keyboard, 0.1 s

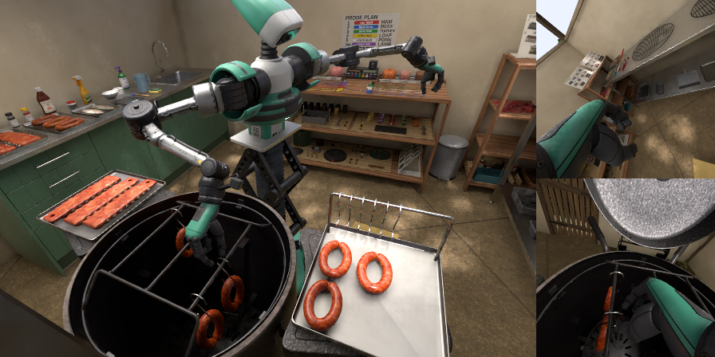R -165 535 447, 27 93 -24, -67 0 -74, 10, tips 15 29 125, 15 64 125, 6 44 74, -10 41 66, -22 39 60. L 671 373 1165, 13 98 14, -98 15 -16, 31, tips 15 -24 125, 24 -70 125, 7 -70 126, -10 -40 66, -22 -39 60. Base. Camera 1566, -3 56 83, 100 6 0

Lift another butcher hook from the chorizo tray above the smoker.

R> a1 r15 w2 q1 x2 thumb 0 3 0 index 1 -2 0 L> x1
